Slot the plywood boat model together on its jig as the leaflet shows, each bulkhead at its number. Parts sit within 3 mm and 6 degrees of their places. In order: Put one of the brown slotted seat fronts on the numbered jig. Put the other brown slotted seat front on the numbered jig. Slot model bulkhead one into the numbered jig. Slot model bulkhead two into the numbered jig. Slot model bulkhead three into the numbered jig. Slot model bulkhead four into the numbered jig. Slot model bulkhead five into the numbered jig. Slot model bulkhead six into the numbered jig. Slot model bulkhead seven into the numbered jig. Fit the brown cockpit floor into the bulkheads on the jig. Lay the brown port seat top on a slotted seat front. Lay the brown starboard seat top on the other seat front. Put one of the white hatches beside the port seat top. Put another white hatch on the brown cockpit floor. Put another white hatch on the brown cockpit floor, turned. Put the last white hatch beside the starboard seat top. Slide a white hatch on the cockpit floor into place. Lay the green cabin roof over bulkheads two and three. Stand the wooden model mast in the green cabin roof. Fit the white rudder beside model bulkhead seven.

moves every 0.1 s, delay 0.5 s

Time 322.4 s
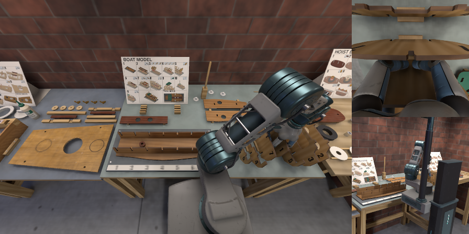C551 R628660338500600500570500571016t500483657i518500657m500518657r481500657e571557316 E500552

Rt500510496i491500494m500487494r511500494
Rt500514494i483500489m500479490r519500490
Rt500514493i481500488m500478488r521500488
R500494500m500480489
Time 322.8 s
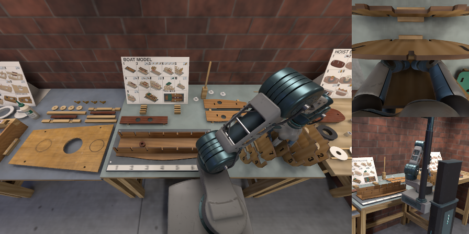C551 R628660338500600500570500571015t500484657i515500658m500518658r483500658e571557316 E500552

R500484500
R500475501i483500490r519500489
R499470502t500513493
R498467504
R495464507
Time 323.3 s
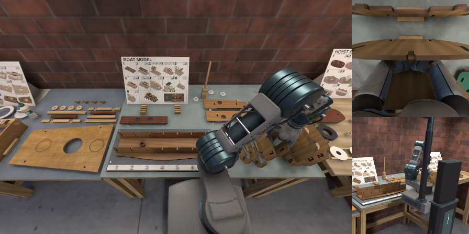C551 R628660338500600500570500571008t500488657i513500656m500515657r485500657e570557315 E500552

R490460511499501501500
R484457517
R476458521
R467463523
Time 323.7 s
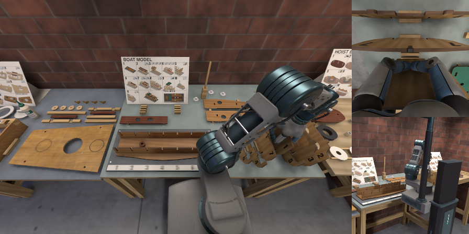C551 R628649339500600500570500571008t500488657i513500656m500515657r485500657e566553314 E500552

R459470523
R454476522499500501500
R450482520
R448487519t500514492i484500491m500480488
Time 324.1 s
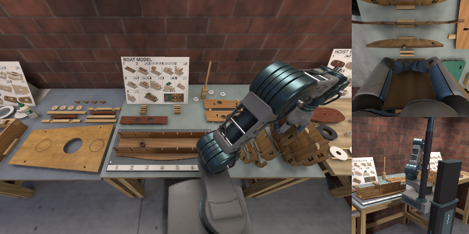C551 R623632344500600500571500571008t500488657i513500656m500515657r485500657e558550313 E500552

R447491518
R446493517
R446494515
R445495513e470499490
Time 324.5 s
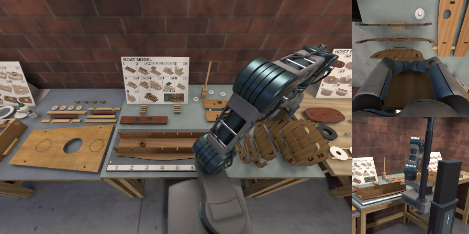C551 R605620353500600499571501571008t500488657i513500656m500515657r485500657e545548312 E500552

R444496512501500500500
R443497510
R444498509501499500500
R445498507
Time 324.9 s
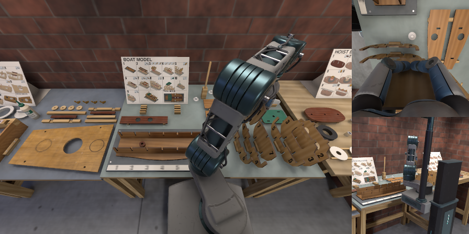C551 R583616361500600499571501571007t500488656i513500656m500514657r485500657e533547308 E500552

R443499505
R443499503
R444499502
R444500500500500501500
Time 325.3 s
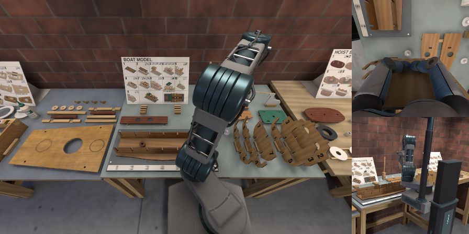C551 R559615365500600500571500571007t500488656i513500656m500514657r485500657e522547302 E500552

R444500498i485500492
R443501497
R443501495500499501500
R444501493
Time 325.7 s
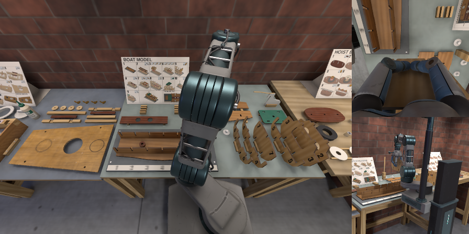C551 R535615367500600500570500571007t500488656i513500656m500514657r485500657e515546297 E500552

R445501492499500501500
R445503490
R445505488
R445506486
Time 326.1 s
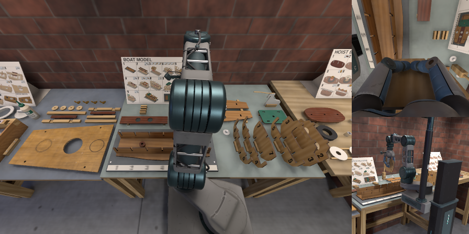C551 R511615366500600500570500571007t500488656i513500656m500514657r485500657e509546294 E500552

R446508484e480504497
R447510483500499500500
R448512481
R450514479
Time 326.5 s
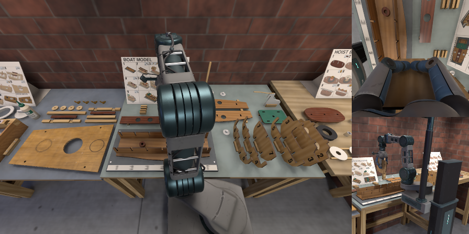C551 R488616362500600499570501571007t500488657i513500656m500514657r485500657e503547292 E500552

R451516478
R451517476501500501500
R453518476
R456518476501500501500t500515492i486500493m501479488
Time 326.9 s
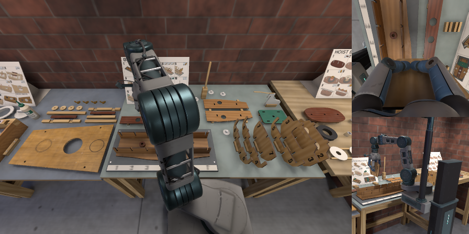C551 R465620355500600498570501572007t500488657i513500656m500514657r485500657e495549291 E500552

R462520479
R471523483501500501500
R482520490
R493511496
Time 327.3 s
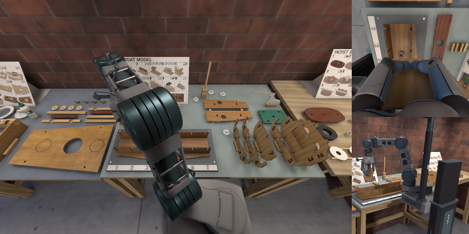C551 R444627345500600499570501572007t500488657i513500656m500514657r485500657e487551289 E500552

R499504499
R501501500
hold
hold
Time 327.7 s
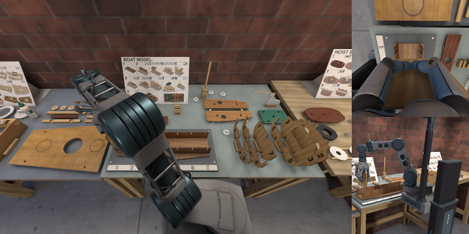C551 R430636337500600500570500571007t500488657i513500657m500514657r485500657e480553289 E500552

hold
hold
R501499500
hold
